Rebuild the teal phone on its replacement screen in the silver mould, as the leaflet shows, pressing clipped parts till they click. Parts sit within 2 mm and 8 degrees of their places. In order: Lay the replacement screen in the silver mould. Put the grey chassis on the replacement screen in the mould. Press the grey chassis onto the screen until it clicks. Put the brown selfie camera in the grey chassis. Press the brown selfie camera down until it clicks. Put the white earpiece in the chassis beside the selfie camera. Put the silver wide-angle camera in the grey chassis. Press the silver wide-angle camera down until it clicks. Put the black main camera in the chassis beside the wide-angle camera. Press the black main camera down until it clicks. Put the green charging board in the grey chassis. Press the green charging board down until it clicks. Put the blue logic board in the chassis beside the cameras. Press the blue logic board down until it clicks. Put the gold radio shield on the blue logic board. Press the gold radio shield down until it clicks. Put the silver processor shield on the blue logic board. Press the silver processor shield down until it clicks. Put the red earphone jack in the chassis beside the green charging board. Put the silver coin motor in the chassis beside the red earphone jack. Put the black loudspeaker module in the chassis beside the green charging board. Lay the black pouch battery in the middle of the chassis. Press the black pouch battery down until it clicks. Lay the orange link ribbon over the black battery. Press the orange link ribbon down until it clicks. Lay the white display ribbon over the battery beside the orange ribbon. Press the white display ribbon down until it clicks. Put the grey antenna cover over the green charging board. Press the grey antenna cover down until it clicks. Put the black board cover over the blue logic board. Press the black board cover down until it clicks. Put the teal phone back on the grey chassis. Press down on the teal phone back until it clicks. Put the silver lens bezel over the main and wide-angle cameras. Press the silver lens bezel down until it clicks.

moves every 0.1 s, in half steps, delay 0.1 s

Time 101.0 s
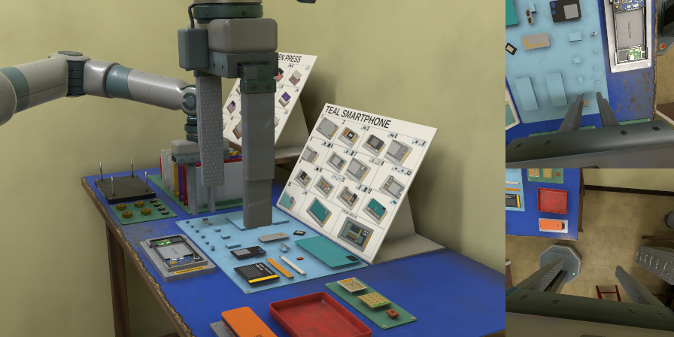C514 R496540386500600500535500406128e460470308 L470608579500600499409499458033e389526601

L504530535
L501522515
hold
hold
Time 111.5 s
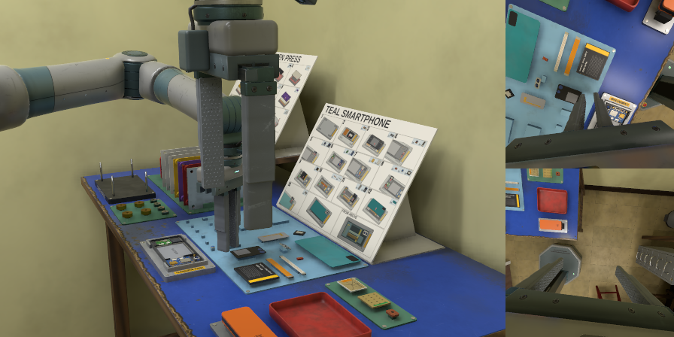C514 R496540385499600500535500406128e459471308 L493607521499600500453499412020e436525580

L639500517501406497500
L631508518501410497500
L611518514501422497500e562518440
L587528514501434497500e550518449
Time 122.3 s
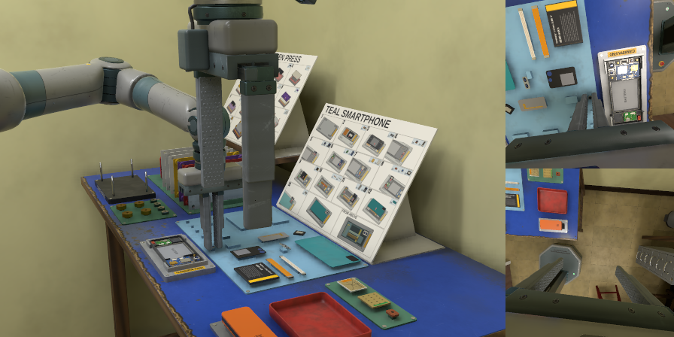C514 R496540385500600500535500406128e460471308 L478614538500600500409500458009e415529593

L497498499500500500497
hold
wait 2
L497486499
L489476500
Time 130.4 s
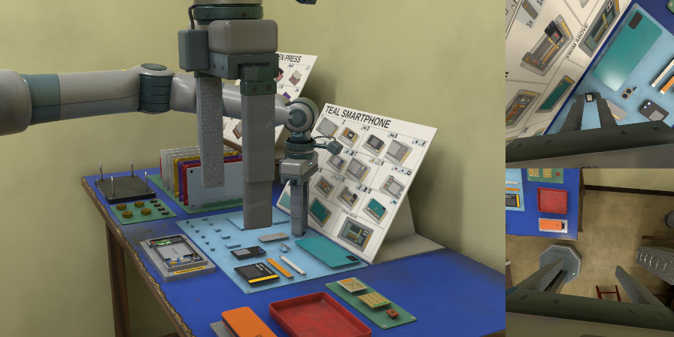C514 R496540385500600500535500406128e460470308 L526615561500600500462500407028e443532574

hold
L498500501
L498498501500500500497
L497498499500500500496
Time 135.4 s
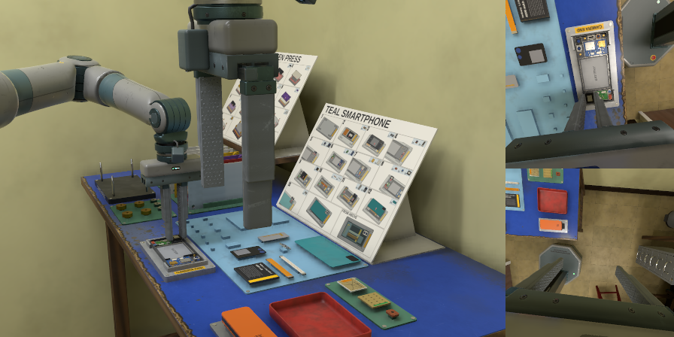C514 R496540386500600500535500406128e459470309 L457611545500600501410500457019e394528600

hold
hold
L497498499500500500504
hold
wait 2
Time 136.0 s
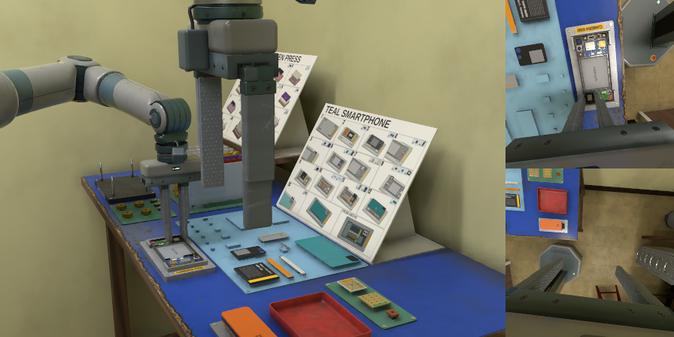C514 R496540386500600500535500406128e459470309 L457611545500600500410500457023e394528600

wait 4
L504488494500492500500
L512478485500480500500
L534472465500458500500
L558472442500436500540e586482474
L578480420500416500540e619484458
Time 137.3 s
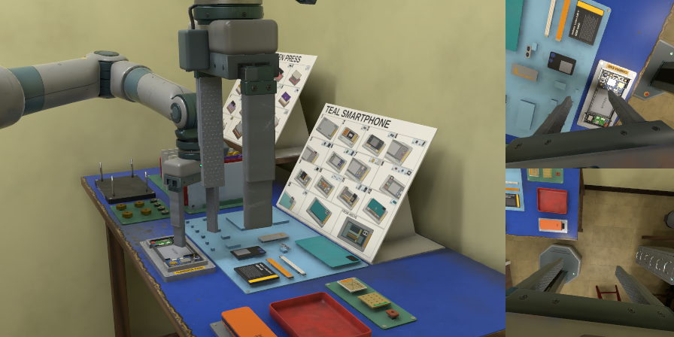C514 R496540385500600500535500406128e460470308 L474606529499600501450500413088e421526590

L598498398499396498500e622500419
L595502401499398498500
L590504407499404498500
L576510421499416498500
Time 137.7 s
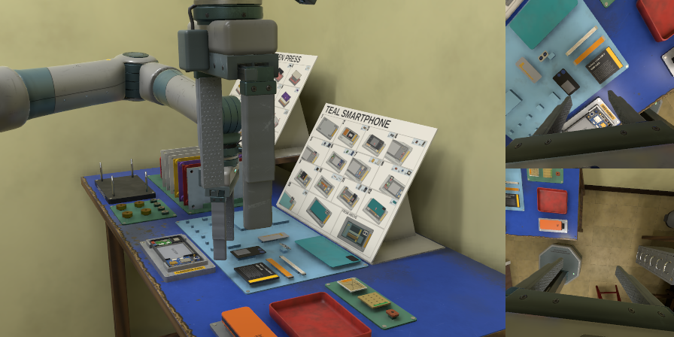C514 R496540385500600500535500406128e459470308 L489607514499600501502501400088e439526577

L560518435499432498500
L540522456499450498500
L523524475499468498500
hold
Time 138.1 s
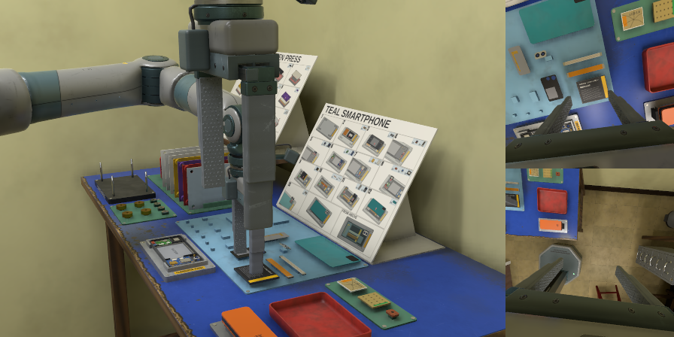C514 R496540385500600500535500406128e459471308 L498609504499600501537501407088e447528570

L501510497499492498500
hold
hold
hold
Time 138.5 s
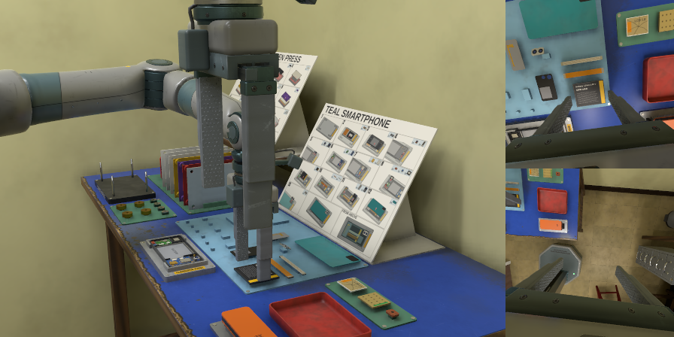C514 R496540385500600500535500406128e459471308 L499611503500600500542500409088e448529569

hold
L498504501500500500497
L497508499
L497512499
L498510501500500500497
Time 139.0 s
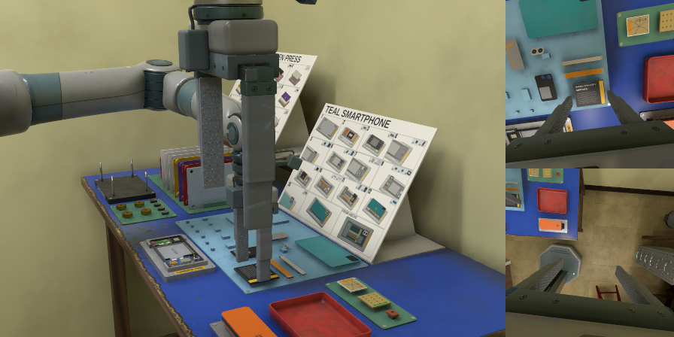C514 R496540385500600500535500406128e459471308 L499612503500600500542500409085e448530569

L498508501
hold
L498502501
hold
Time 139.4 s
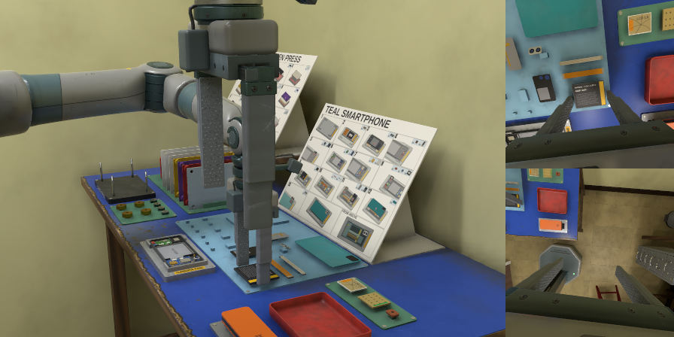C514 R496540385500600500535500406128e459471308 L499613503500600500542500409082e448531569

L498500501499500498497
L498498501499500498496
L498498501500500500497
L498498501500500500500
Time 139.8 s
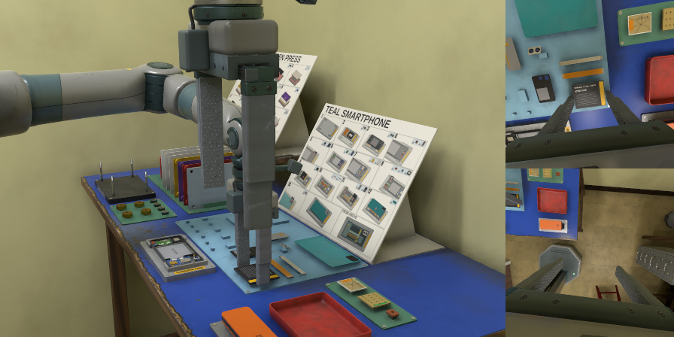C514 R496540385500600500535500406128e459471308 L499614503500600500542500409076e448531569

L498498501500500500497
hold
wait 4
L495484504
L486470509
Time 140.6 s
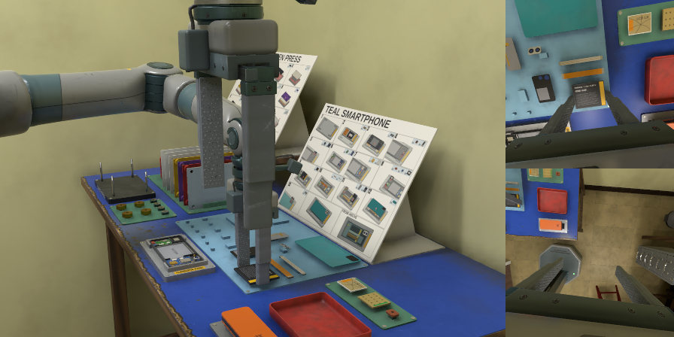C514 R496540385500600500535500406128e459471308 L499614503500600500542500409075e448531569

L462456524e470468530
L432454541
L404464559
L385478572
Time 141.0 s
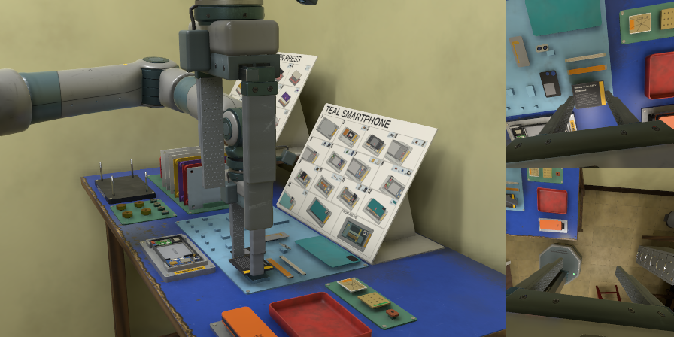C514 R496540385499600500535501406128e459471308 L494608507500600500542500409075e441526575

L376488577
L373496578
L375500578
L380504574e380500567
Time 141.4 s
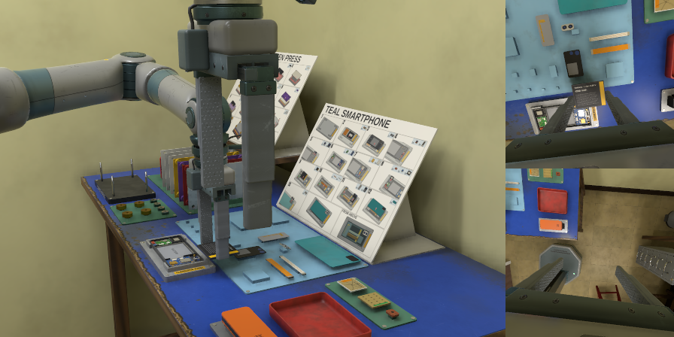C514 R496540385499600500535501406128e459471308 L476606518501600500542500409075e424526588

L393508565
L412514552
L438520534
L463522521
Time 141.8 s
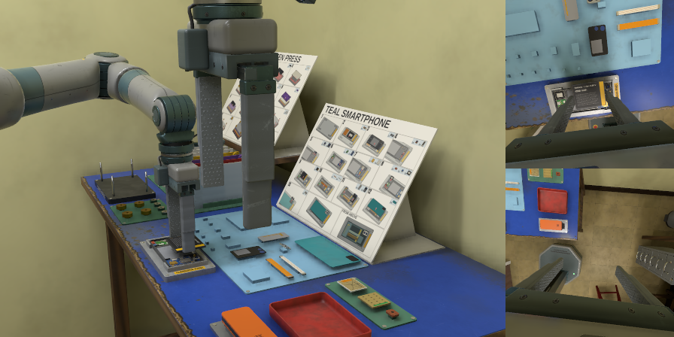C514 R496540385500600500535500406128e460470308 L460608528501600500542500409075e408527595

L481516511
hold
L496502501
hold
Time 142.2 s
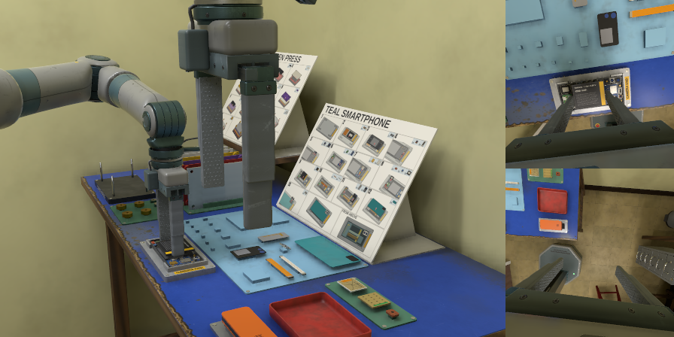C514 R496540385500600500535500406128e460470308 L457610530500600500542500409075e406528596

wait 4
L497500499
L497502499
L497506499
L497508499
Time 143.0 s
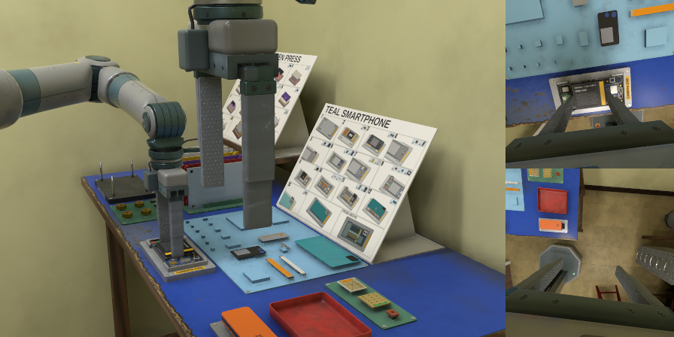C514 R496540385500600500535500406128e460470308 L457611530500600500542500409075e406529596

L497508499
L497506499
hold
L498502501500500500504
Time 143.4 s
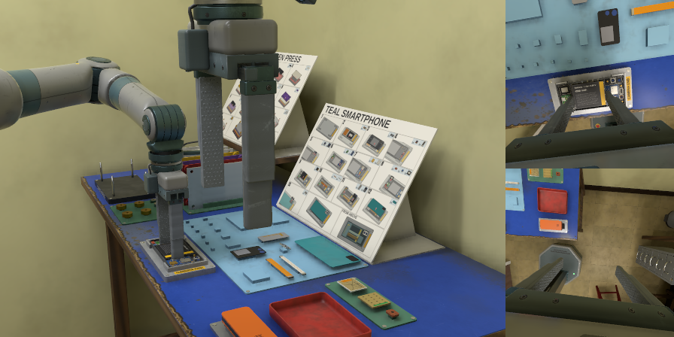C514 R496540385500600500535500406128e460470308 L457612530500600500542500409075e407529596

L498500501
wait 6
L498494501
L500488500
L505486502
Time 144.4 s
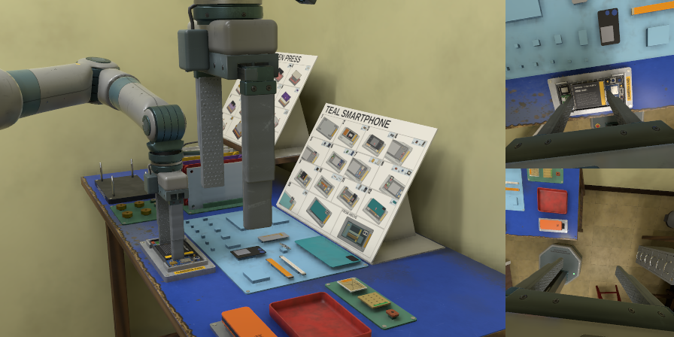C514 R496540385500600500535500406128e460470308 L457612530500600500542500409079e406529596

L510490505500500500471
L510496505
hold
L503504501
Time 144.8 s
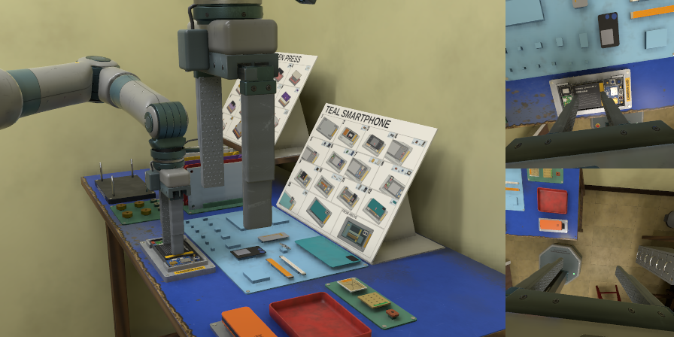C514 R496540385500600500535500406128e460470308 L458611530500600500542500409050e407529596

L500506500
L497510499
L497512499
L497516499
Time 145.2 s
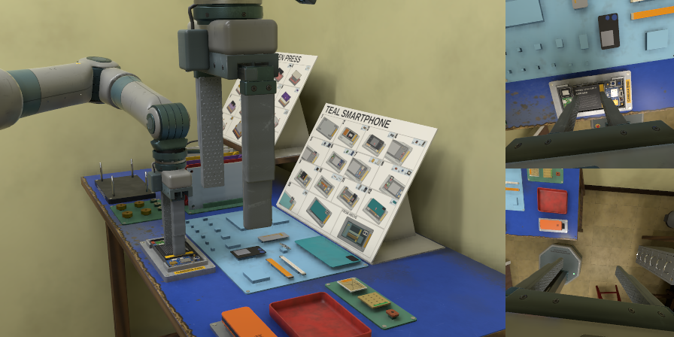C514 R496540385500600500535500406128e460470308 L459611530500600500542500409050e407529596

L497520499
hold
hold
hold
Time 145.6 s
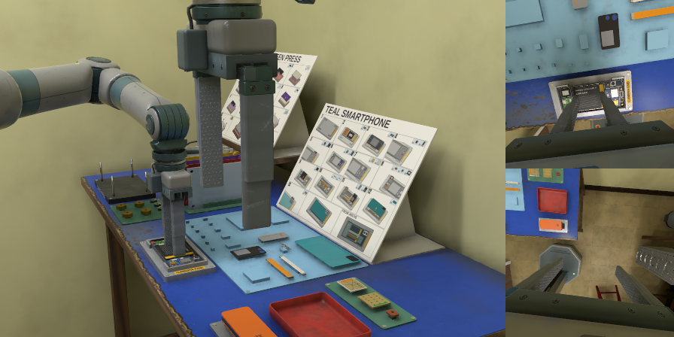C514 R496540385500600500535500406128e460470309 L459612530500600500542500409050e407529596

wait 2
L497504499
L503490497
L530478488
L564466476
L596468465e591476458
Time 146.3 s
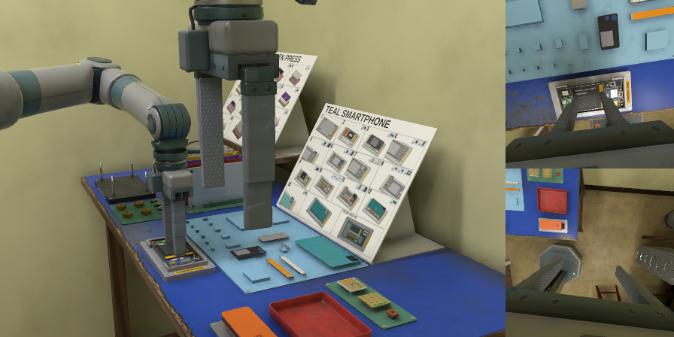C514 R496540386499600500535500406128e460470308 L461611530500600500542500409050e410529595

L616476455500502500540
L628488453500500500540
L632494452499500498540
L633498451499500498521
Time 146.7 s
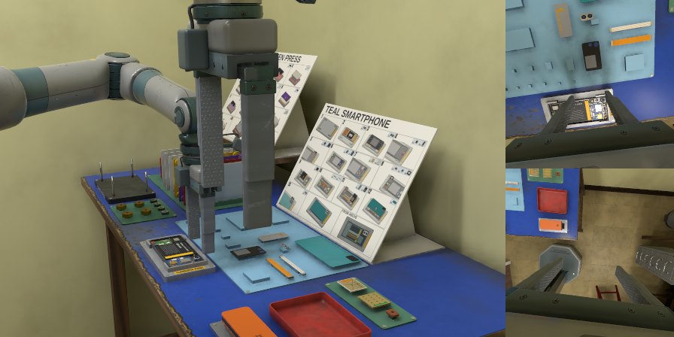C514 R496540385500600500535500406128e460470308 L478607524499600500542500409099e427526586

L632498452
L628502453
L620504456e589506422
L603512462e577510429
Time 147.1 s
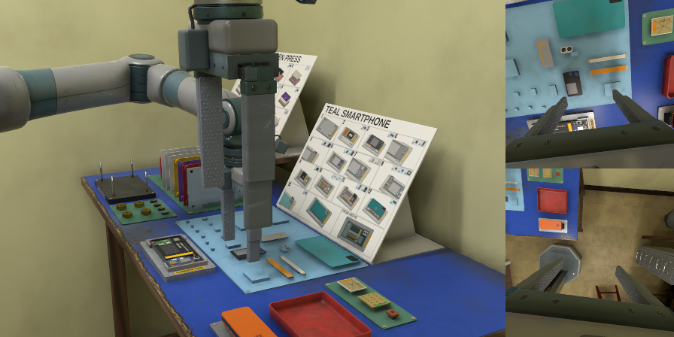C514 R496540385500600500535500406128e460470308 L498607516499600500542500409110e441527575

L584520468e563512438
L557524480
L532526489
hold
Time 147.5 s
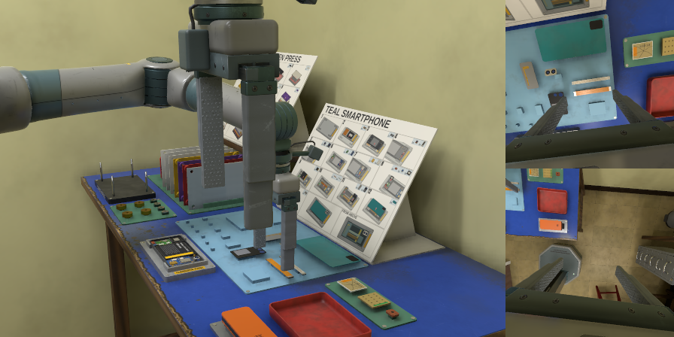C514 R496540385500600500535500406128e460470308 L511610512499600500542500409110e449529567

hold
hold
L498500501
hold
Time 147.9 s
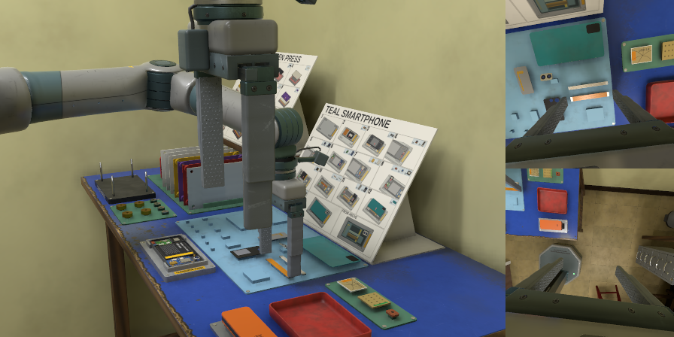C514 R496540385500600500535500406128e460470308 L512612511500600500542500409110e450530567

hold
L498504501500500500497
L498510501500500500496
L498512501500500500497
L498512501
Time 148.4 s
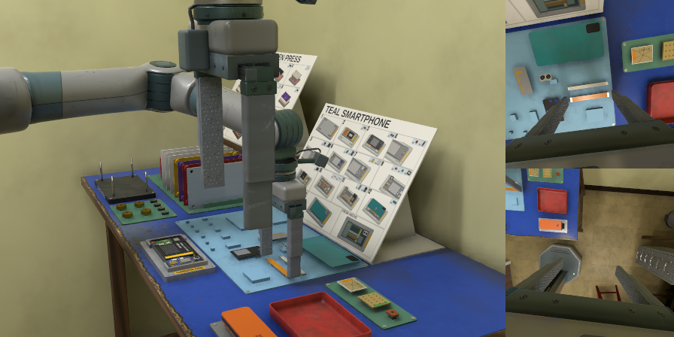C514 R496540385500600500535500406128e460470308 L512613511500600500542500409104e450531567

hold
L498504501
hold
L498500501500500500497
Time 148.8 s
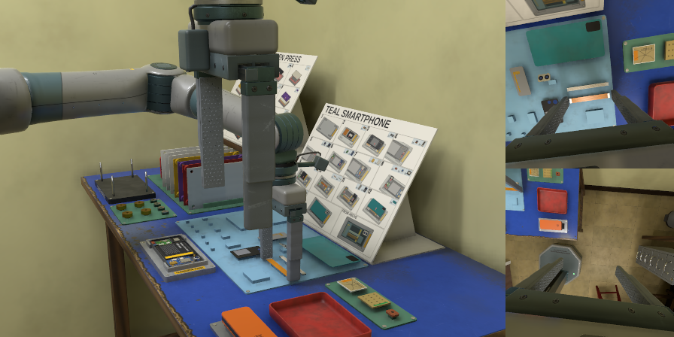C514 R496540385500600500535500406128e460470308 L512614511500600500542500409104e450531567

L498498501500500500496
L498498501500500500497
hold
L498498501499500498497
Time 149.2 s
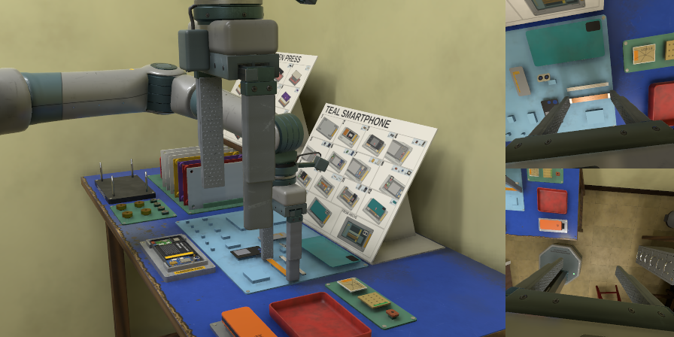C514 R496540385500600500535500406128e460470308 L512614511499600500542500409098e450531567

hold
hold
hold
L494484502
L487468505
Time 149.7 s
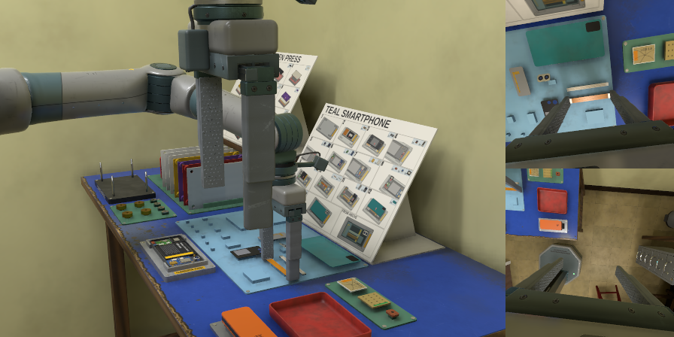C514 R496540385500600500535500406128e460470308 L512614511500600500542500409098e450531567

L460454512
L428450523
L394460535
L373472542e418480573
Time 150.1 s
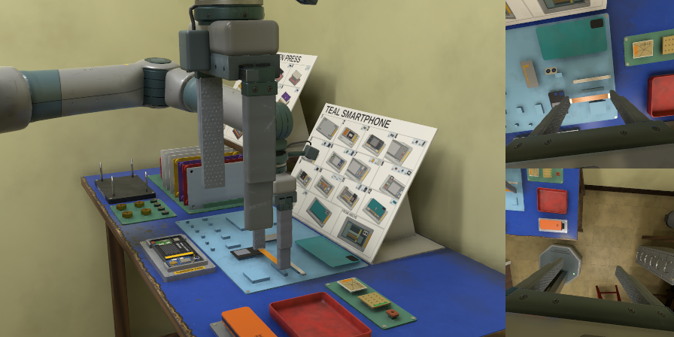C514 R496540385499600500535501406128e460470308 L504607514501600500542500409097e444527573

L361486544501500502500e411488573
L357494546e403490574
L355498544e399494569
L355500544
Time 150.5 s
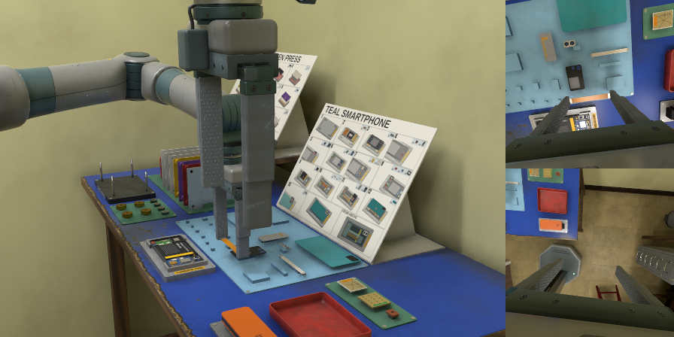C514 R496540385500600500535501406128e460470308 L484606520501600500542500409097e429525585

L358504543
L367504542
L383512536
L402518530
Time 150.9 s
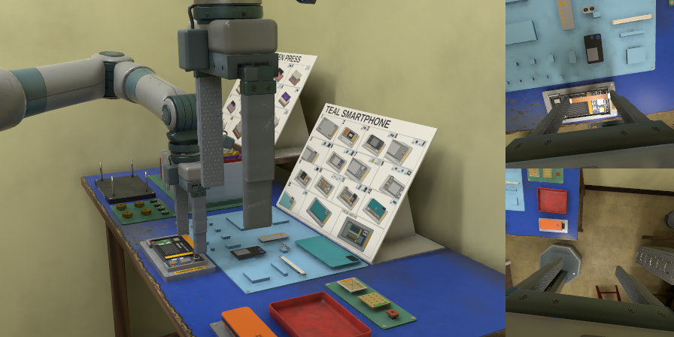C514 R496540385500600500535500406128e459471308 L464607527501600500542500409097e413526594

L433524519
L460524512
L480520505
hold
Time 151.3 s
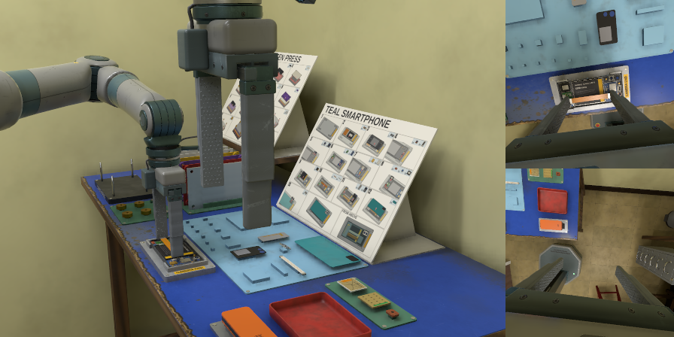C514 R496540386500600500535500406128e459470309 L455610529500600500542500409097e406529596

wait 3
L498498501
hold
hold
L498500501
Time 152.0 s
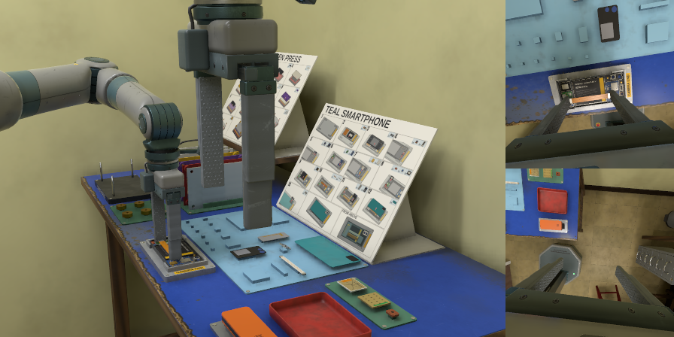C514 R496540385500600500535500406128e459470309 L455611529500600500542500409097e405529597

L497502499
L497504499
L497504499
hold
L497500499500500500504
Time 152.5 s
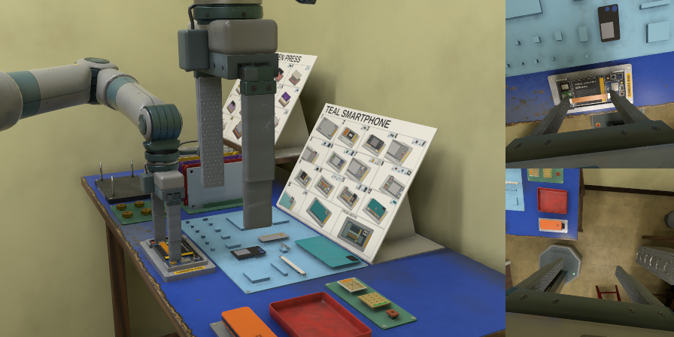C514 R496540385500600500535500406128e459470309 L455612529500600500542500409097e405530597

hold
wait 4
L498494501
L498490501
L503488503
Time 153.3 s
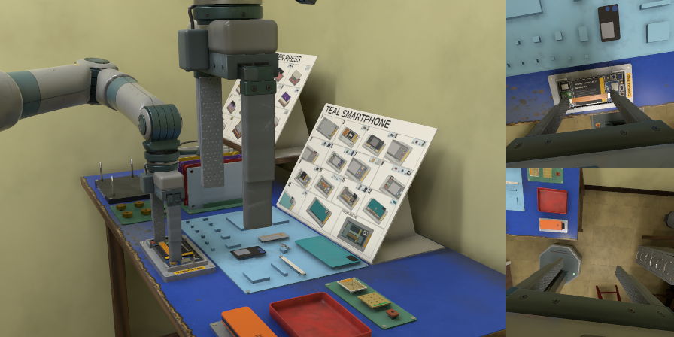C514 R496540386500600500535500406128e459470309 L455611529500600500542500409101e405530597

L508492504500500500470
L508496504
L505500502
L503504501
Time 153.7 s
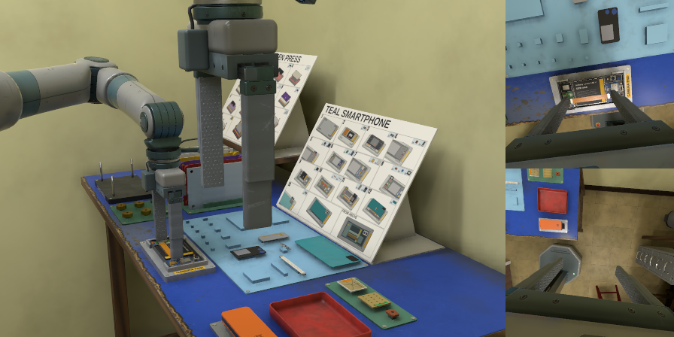C514 R496540385500600500535500406128e459470309 L456610530500600500542500409101e406529596

L500506500
L498508501
L498510501
L498510501
